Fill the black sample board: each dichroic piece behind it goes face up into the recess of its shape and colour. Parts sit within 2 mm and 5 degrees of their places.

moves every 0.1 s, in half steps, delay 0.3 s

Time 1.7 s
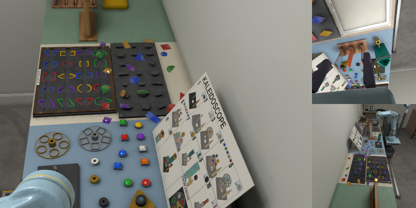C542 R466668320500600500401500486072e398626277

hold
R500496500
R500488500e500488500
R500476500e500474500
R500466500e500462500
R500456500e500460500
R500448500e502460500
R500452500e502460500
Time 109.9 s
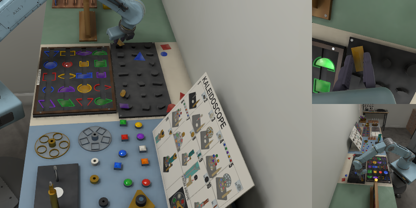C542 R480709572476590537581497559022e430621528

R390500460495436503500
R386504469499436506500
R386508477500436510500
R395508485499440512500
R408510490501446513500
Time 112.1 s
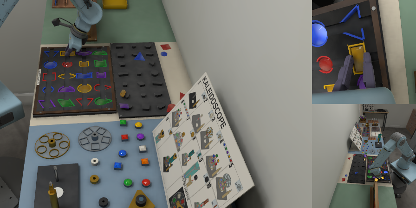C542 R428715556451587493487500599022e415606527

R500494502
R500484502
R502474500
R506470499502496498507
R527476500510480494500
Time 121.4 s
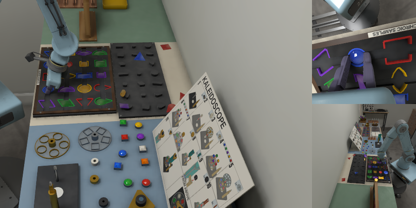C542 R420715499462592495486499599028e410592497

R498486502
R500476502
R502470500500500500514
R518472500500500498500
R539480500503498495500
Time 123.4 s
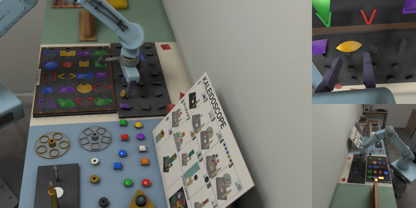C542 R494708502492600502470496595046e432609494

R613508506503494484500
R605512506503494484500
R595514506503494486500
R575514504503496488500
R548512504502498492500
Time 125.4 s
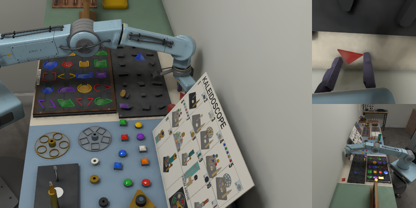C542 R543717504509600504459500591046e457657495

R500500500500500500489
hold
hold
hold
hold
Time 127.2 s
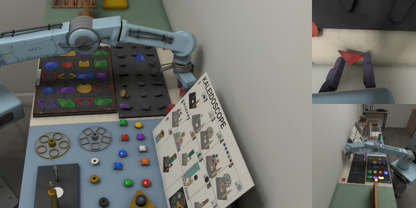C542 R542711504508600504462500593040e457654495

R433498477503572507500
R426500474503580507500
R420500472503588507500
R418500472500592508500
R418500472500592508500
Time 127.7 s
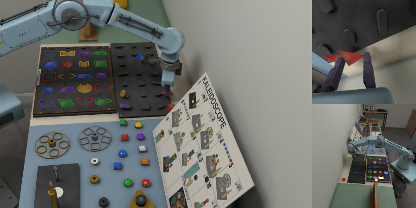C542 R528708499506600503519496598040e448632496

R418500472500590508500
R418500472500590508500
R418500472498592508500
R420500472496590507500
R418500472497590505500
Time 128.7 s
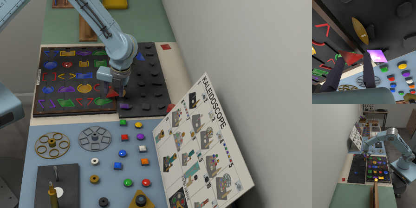C542 R483708484497600501594503467040e426606508

R427514476493586505500
R441514479493574505500
R462512486495548503500
R481510494498526502500
hold
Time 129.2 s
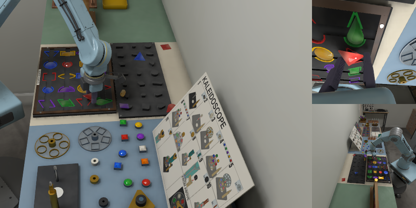C542 R462710477493600500538502407040e420603515

hold
hold
R500506500500500500500
R500510502
R500512502
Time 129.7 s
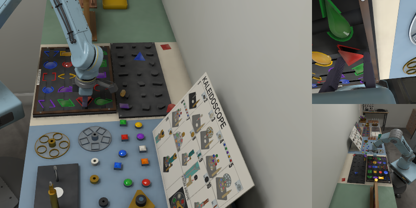C542 R457712475491600499514501401040e420605517

R500510500
R500510500
R500508500
R500508500
hold
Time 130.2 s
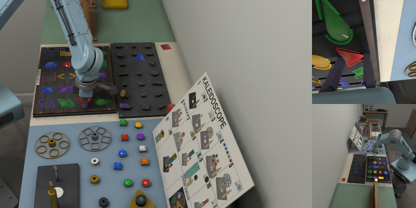C542 R457715475492600499514501401040e421606517

hold
R500500500500500500510
R500500500500500500504
hold
hold
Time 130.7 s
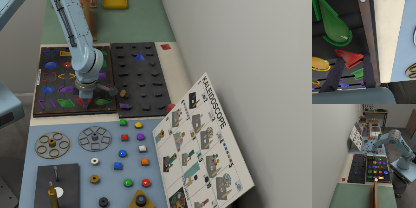C542 R456716475491600499514501401040e422607517

hold
R500490502
R500480502
R502468502
R505460507500496500505
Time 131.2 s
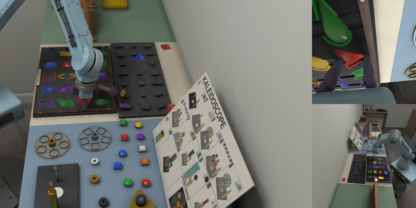C542 R456715475491600499514501401044e422607517

R515462526502478498500
R530472550507460497500
R549486578509444496500
R562496599510430494497
R568500611510426494500
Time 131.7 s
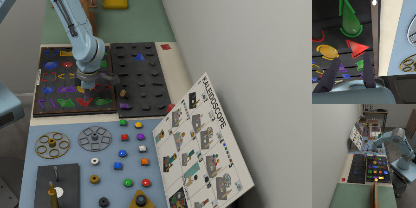C542 R459707479492600500525502403049e416602518

R568500611510426492500
R570500613510424490500
R570500613508424490500
R572500614506426489500
R570502613506426489500
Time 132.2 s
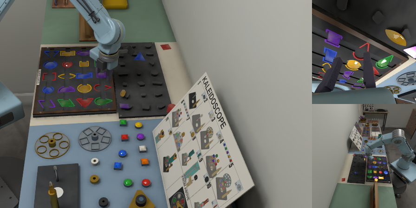C542 R476705507497600505579506439046e416603521

R570506613507426487500
R568508611505426487500
R564510602505430487500
R555512588505436487500
R536510559502454490500
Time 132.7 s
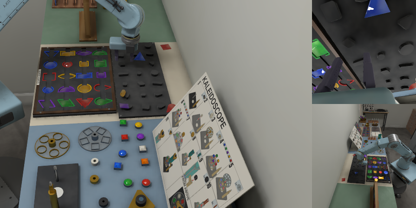C542 R496706538502599510600497506046e424612526

R520508529501476494500
R508504510501492496500
R502502500500498498500
hold
hold
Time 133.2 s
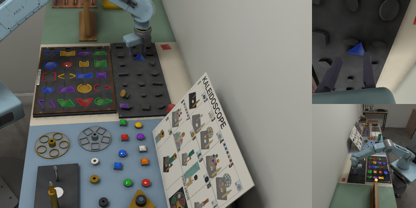C542 R506708555505599514587489547046e432624529

R500512500
R502522500
R502524500
R502520500
R500516500
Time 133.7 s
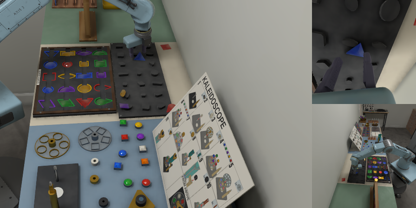C542 R506710555506599514587488548046e432624529

R502512500
hold
R500502500
hold
R500502500500500500492
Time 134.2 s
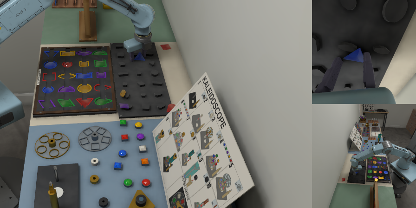C542 R507714555506599514587488548046e434627530

hold
hold
R502500500500500498494
hold
hold
hold
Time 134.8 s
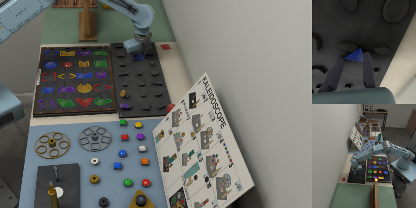C542 R507714555505599514587489548041e434627530

hold
R500494502
R498488502
R496480499500498500500
R488478499500494500500
R461482500497484495500
R430488501496472491500
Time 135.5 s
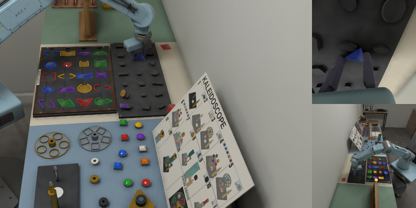C542 R507713555506599514587488548040e433626530

R400494499494462490500
R382498497492458490500
R371498499490456490500
R371500501490456490500
R371502501490456490500
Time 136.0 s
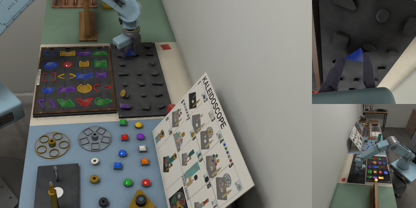C542 R493709555509599513575485564040e423614529

R371500499490456490500
R369498498488456489500
R371500499488456491500
R373504499488458491500
R380508498488460491500
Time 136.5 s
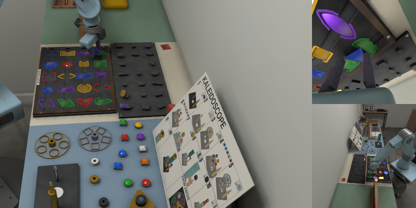C542 R457709555515598509540486590040e402597527

R388510498487460493500
R400512499489462494500
R428510501491472496500
R461508500495486497500
R486506499498494500500
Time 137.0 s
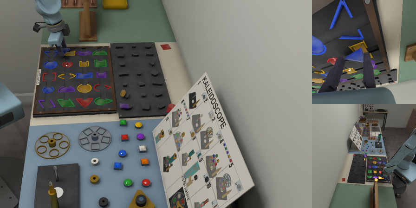C542 R424710555521598505501495600040e380590529

R496502501
hold
hold
R500504500
R500510502
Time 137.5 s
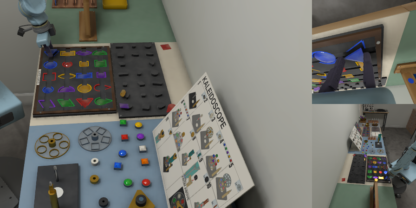C542 R413712555523597504487499599040e372590531

R500512502
R500510500
R500508500
R500508500
R500506500
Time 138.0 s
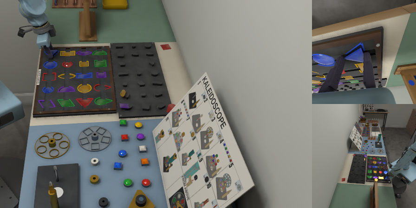C542 R413714555522597504487499599040e373591533

hold
hold
R500500500
hold
hold
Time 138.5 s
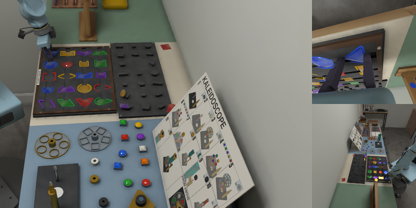C542 R413715555523597503487500599040e373591535

hold
R500500500500500500510
R500500500500500500504
hold
hold
R500498500
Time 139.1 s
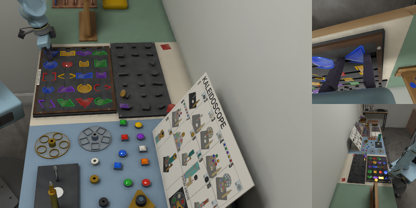C542 R413715555523597503487500599042e374591534

R500492502
R500482502
R502474502
R513472505500498500503
R537478510500498498500
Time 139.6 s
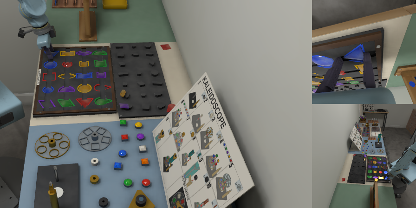C542 R413714555522597503487500599044e373591534

R566488514501496496500
R597496525501494496500
R618498532501494496494
R624500533501496494500
R626500531503494495500
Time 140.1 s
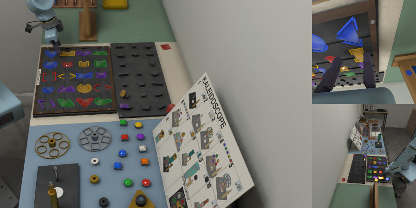C542 R424708558524597504484499599047e375589530

R628500534503494495500
R628500532501494494500
R625500535501494494500
R628500534503494495500
R630500534503494495500
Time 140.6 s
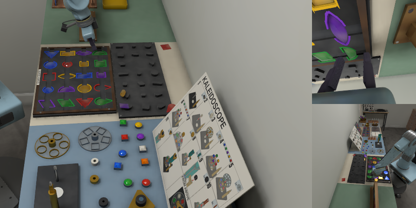C542 R458708567528596507479499598041e396598533

R630500534501494494500
R627500536501494494500
R621500534501496494500
R612504530501496494500
R600506528501496494500
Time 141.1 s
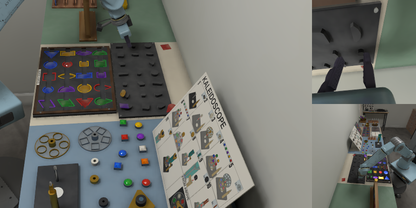C542 R493708575532594510473499596041e417613535

R585508524501496494500
R571508522501496496500
R563508520501496496500
R553508518
R536508512503498497500
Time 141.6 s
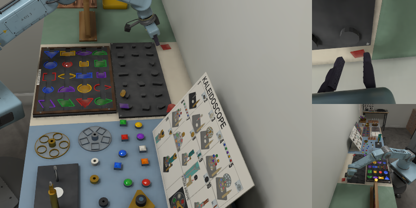C542 R521709582535593511469500595041e434635537

R519504506
R508500502
hold
hold
R500510500
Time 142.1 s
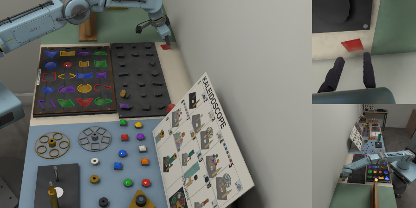C542 R531711585537592513467499595041e442654538

R500522500
R500526500
R500520500
R500516500
R500512500
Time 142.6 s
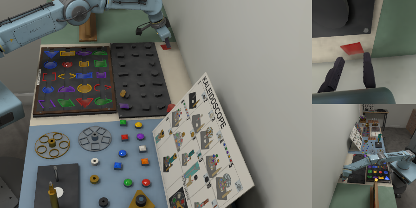C542 R531714585537592513467499595041e442655538

hold
hold
R500502500500500500493
hold
hold
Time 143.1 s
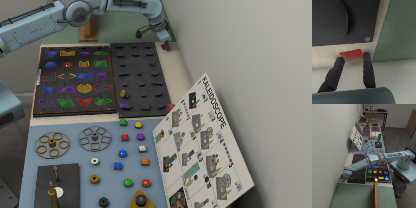C542 R531717585537592513467500595041e442657538

R499500504500500500494
hold
hold
hold
hold
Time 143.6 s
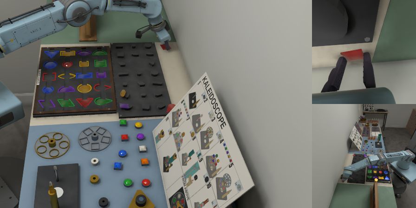C542 R531717585538592513467500595037e442657538

R500492498
R500482498
R497470497498496502500
R491466494496492501500
R473472482491478504500
R451480469484460507500
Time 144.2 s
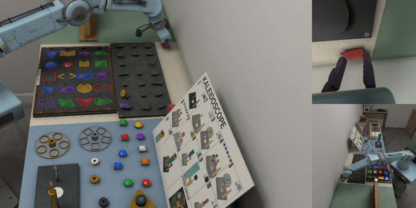C542 R531714585537592513467500594036e442656538

R436488455480450508500
R425496449480446508500
R416500443479442510500
R407500437479434512500
R398500431479426514500
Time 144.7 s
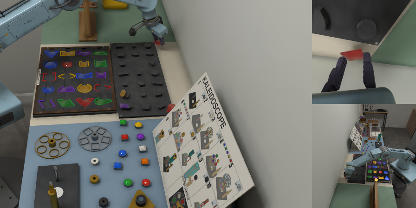C542 R520709577529595512439509578036e438638534

R393502428483424515500
R391502427484422515500
R393500426488422516500
R393500426490422518500
R393502426494422519500
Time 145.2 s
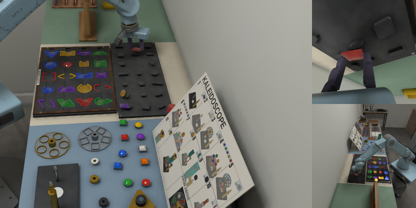C542 R493709559512599508403510522036e431616519

R395502428498422520500
R393500426500422520500
R393500426504422519500e481474428
R395500428508422520500
R395500426509424523500
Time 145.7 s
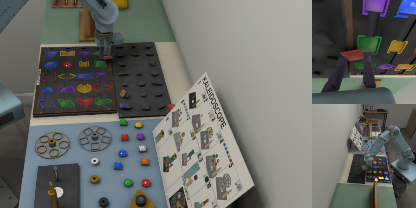C542 R463709540492600503414495450036e424603500

R393504426511424523500
R397506429515426524500
R404510434517430524500
R422510446516440522500
R448508464513458515500
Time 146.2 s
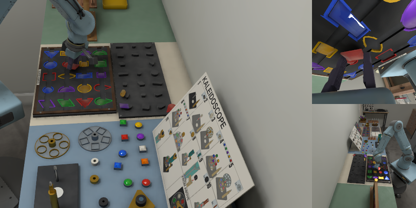C542 R434710520473596498472490405036e418597483

R474506480509476508500
R491504494
hold
hold
hold
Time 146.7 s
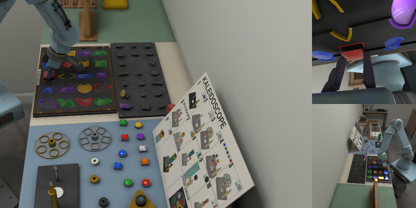C542 R418712510462592495514501401036e417597472

hold
R500506500500500502500
R500512500
R502512500
R500510500
R500508498
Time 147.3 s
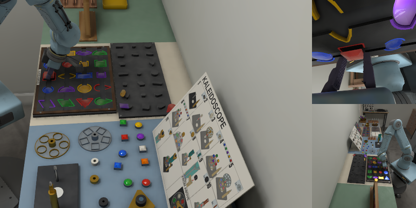C542 R418713510461592495513501401036e418598471

R500508498
hold
R500502500
hold
hold
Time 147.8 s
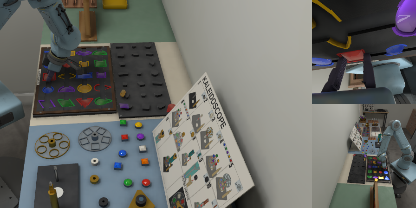C542 R418715509461592495514501401036e420600472

R500500500500500500510
R500500500500500500504
R500496500
R500486500
R500472498
R502462498498502498500
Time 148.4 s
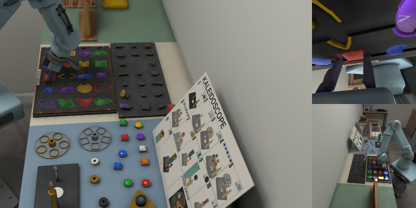C542 R418715509461592495514501401042e421600472

R516460493495510495494
R536466483490526490500
R563478473485544484500
R590490460482558480500
R607498451481566475500
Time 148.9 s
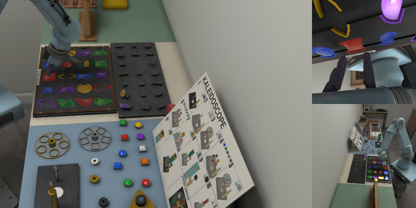C542 R421706508464593495508498400034e413594471

R612502446483568474500
R614502447485570474500
R614502447487570475500
R613504449491570474500
R611508448496572472500
